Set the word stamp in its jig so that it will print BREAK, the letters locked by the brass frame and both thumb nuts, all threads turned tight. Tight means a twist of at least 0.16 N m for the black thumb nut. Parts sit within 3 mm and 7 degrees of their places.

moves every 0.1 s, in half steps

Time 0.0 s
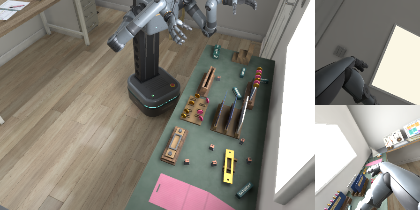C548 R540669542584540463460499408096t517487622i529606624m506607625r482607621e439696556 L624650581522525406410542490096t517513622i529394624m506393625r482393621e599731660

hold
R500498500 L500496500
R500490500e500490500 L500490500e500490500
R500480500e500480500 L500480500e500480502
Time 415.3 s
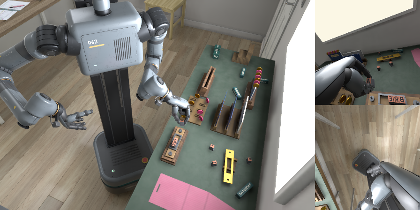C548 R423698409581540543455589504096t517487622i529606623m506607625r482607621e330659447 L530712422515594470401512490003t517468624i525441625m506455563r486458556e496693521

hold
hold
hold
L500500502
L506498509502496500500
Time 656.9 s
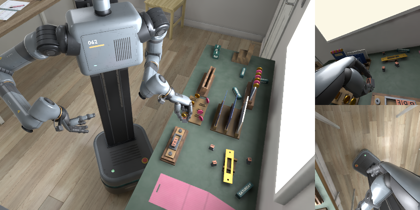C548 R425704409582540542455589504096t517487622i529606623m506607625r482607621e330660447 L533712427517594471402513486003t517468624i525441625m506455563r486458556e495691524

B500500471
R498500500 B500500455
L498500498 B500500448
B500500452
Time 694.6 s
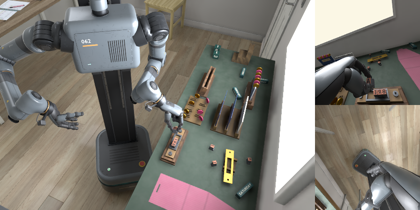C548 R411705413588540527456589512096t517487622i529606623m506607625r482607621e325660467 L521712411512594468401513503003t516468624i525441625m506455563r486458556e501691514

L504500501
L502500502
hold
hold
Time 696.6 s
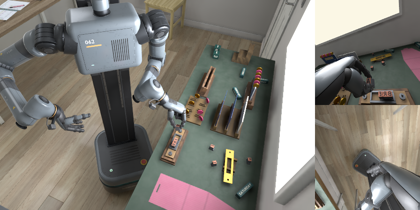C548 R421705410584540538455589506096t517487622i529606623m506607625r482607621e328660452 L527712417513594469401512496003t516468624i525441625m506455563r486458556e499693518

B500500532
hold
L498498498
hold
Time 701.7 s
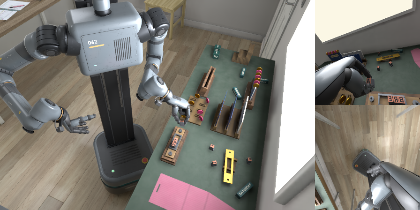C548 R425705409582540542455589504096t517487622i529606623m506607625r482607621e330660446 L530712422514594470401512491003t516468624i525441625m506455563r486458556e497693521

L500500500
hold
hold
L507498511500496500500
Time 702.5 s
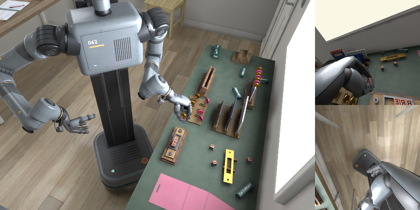C548 R425705409582540542455589504096t517487622i529606623m506607625r482607621e330660446 L533712427516594471402512485003t516468624i525441625m506455563r486458556e496691524

hold
hold
hold
B500500495
B500500481
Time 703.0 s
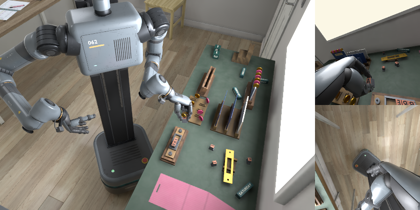C548 R425705409582540542455589504096t517487622i529606623m506607625r482607621e330660447 L533712427516594471402512485003t516468624i525441625m506455563r486458556e496691524

B500500462
R498500500 B500500449
R496500501 L498498498500500498500 B500500448
B500500460
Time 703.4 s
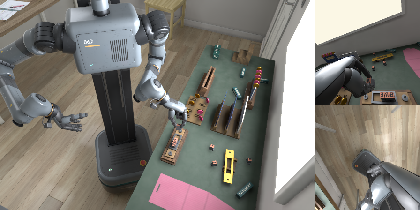C548 R415705412587540531456589510096t517487622i529606623m506607625r482607621e326660462 L525712415512594469401513499003t516468624i525441625m506455563r486458556e500691516

B500500479
R504500499
L504502501
hold
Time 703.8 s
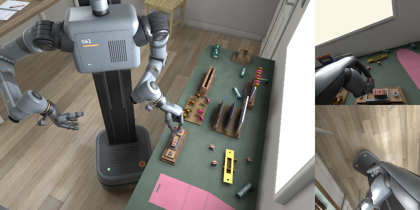C548 R412705413588540527456589512096t517487622i529606623m506607625r482607621e325660466 L522712412512594469401513502003t516468624i525441625m506455563r486458556e502691514

hold
hold
hold
hold
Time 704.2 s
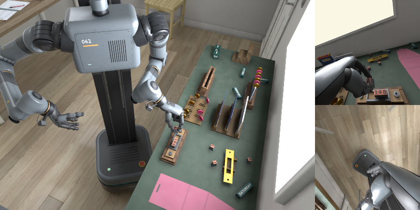C548 R412705413588540527456589512096t517487622i529606623m506607625r482607621e325660466 L522712412512594468401513502003t516468624i525441625m506455563r486458556e502691514

L492498492500504502500
L484496483502506502500
L481498478500508500500
L481502480498508500500
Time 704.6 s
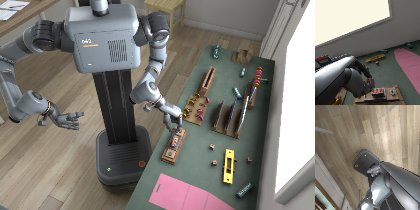C548 R412705413588540527456589512096t517487622i529606623m506607625r482607621e325660466 L519711409510594468401512506003t516468624i525441625m506455563r486458556e501692512

L489504488
L497502497
hold
hold
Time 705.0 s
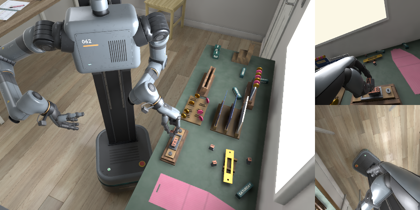C548 R412705413588540527456589512096t517487622i529606623m506607625r482607621e325660466 L518712407509594468401512508003t516468624i525441625m506455563r486458556e501693510

B500500505
B500500520
B500500539
L502500502 B500500551
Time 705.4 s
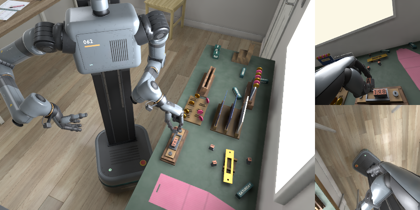C548 R418705411585540534455589508096t517487622i529606623m506607625r482607621e326660460 L523712414512594469401512500003t516468624i525441625m506455563r486458556e500693514

R504500499 B500500551
B500500540
B500500522
hold
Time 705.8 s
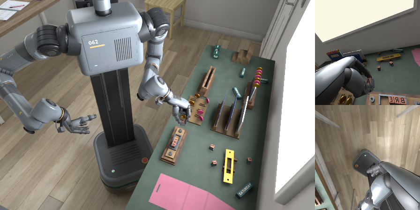C548 R426705409581540543455589503096t517487622i529606623m506607625r482607621e331660445 L531712423514594470401512490003t516468624i525441625m506455563r486458556e496693521

R496500501 L498500498
hold
L500500500
hold
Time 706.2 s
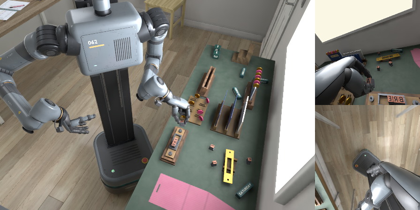C548 R425705409581540542455589504096t517487622i529606623m506607625r482607621e330660446 L530712422514594470401512491003t516468624i525441625m506455563r486458556e496693521

hold
L507498511502496500500
L513496520502494500500
L516498523500492500500
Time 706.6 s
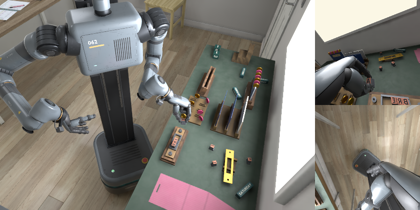C548 R425705409582540542455589504096t517487622i529606623m506607625r482607621e330660446 L532711425515594471402512488003t516468624i525441625m506455563r486458556e496692522

L516502523500492498500
L509502514
hold
L500500500
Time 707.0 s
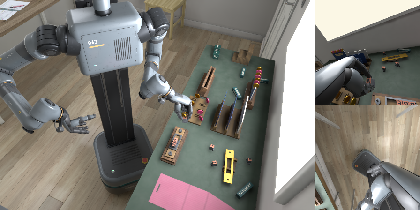C548 R425705409582540542455589504096t517487622i529606623m506607625r482607621e330660446 L534712427517594471402513485003t516468624i525441625m506455563r486458556e495691524

hold
B500500499
B500500489
B500500471
R498500500 L498500498 B500500454
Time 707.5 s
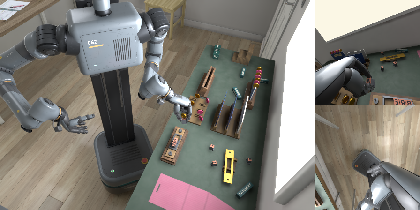C548 R423705410583540539455589505096t517487622i529606623m506607625r482607621e329660450 L532712424516594471402513488003t516468624i525441625m506455563r486458556e496691522

B500500447
B500500453
B500500469
B500500489
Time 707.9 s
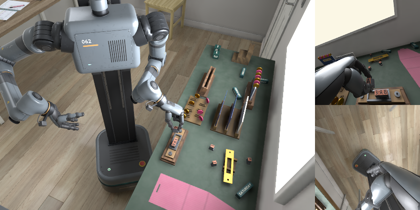C548 R412705413588540527456589512096t517487622i529606623m506607625r482607621e325660466 L522712412512594469401513502003t516468624i525441625m506455563r486458556e501691514

R504500499 L504500501
hold
hold
hold
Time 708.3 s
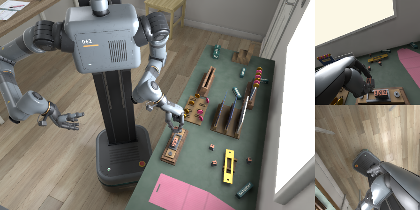C548 R412705413588540528456589511096t517487622i529606623m506607625r482607621e325660466 L523712412512594469401513502003t516468624i525441625m506455563r486458556e501691514

hold
hold
L500500498
L492498492500504502500
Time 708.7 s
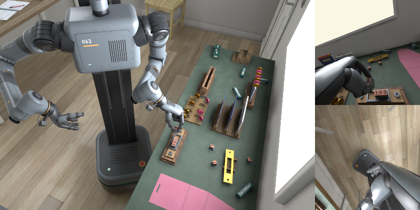C548 R412705413587540528456589511096t517487622i529606623m506607625r482607621e325660466 L522712412512594469401513502003t516468624i525441625m506455563r486458556e501691514

L484496483500506502500
L481500478500508500500
L481504480500508500500
L489502488
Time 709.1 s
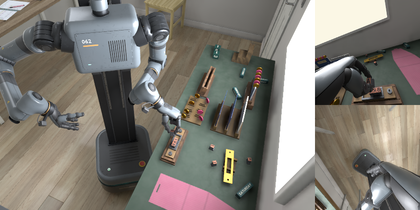C548 R412705413588540528456589511096t517487622i529606623m506607625r482607621e325660466 L518712408509594469401512508003t516468624i525441625m506455563r486458556e501693511

L497500497
hold
hold
B500500505
B500500520
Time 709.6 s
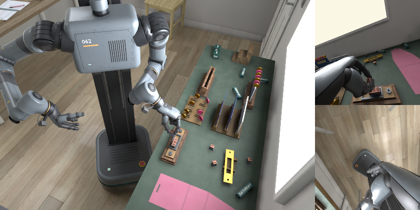C548 R413705413587540528456589511096t517487622i529606623m506607625r482607621e325660465 L518712408509594468401512507003t516468624i525441625m506455563r486458556e500693510

B500500538
L502500502 B500500551
R504500499 B500500551
B500500540
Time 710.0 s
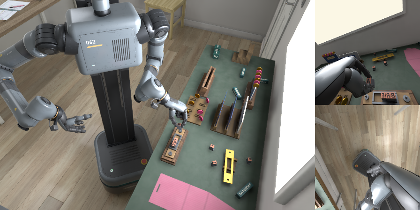C548 R423705410583540539455589505096t517487622i529606623m506607625r482607621e329660450 L528712419513594470401512494003t516468624i525441625m506455563r486458556e497693518

B500500521
hold
R496500501 L498500498
L498500498
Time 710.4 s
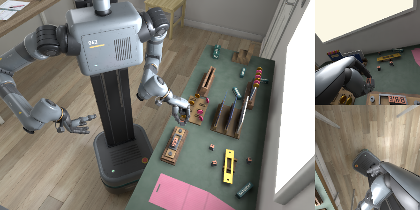C548 R425705409581540543455589504096t517487622i529606623m506607625r482607621e330660446 L530712422515594470401512490003t516468624i525441625m506455563r486458556e495693521

hold
hold
hold
L500500502
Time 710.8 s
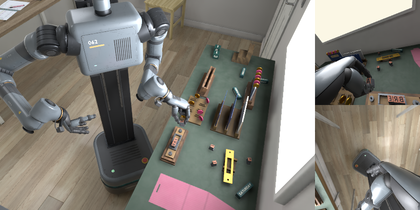C548 R425705409581540542455589504096t517487622i529606623m506607625r482607621e330660446 L530712422515594470401512491003t516468624i525441625m506455563r486458556e495693520

L507498511500496500500
L513496520500494500500
L516500523500494500500
L516504523500494498500
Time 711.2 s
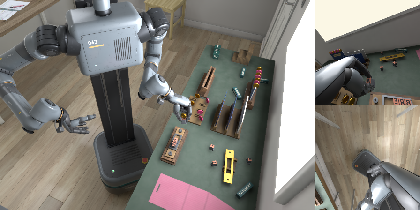C548 R425705409581540542455589504096t517487622i529606623m506607625r482607621e330660446 L533712426516594471402512487003t516468624i525441625m506455563r486458556e495692523

L509502514500494498500
hold
Lt505484495
hold
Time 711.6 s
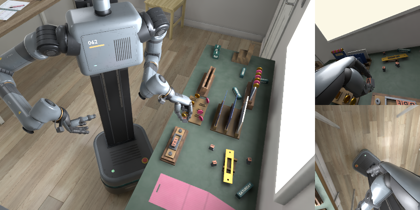C548 R425705409581540542455589504096t517487622i529606623m506607625r482607621e330660446 L534712427517594471402513484003t517468624i525441625m506455563r486458556e494691524

B500500499
B500500489
B500500471
R498500500 B500500453
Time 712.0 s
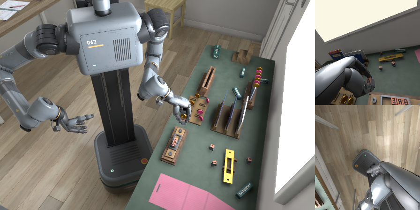C548 R421705410584540538455589506096t517487622i529606623m506607625r482607621e329660450 L531712422515594470401513490003t517468624i525441625m506455563r486458556e495691522

B500500447
B500500453
B500500469
B500500488
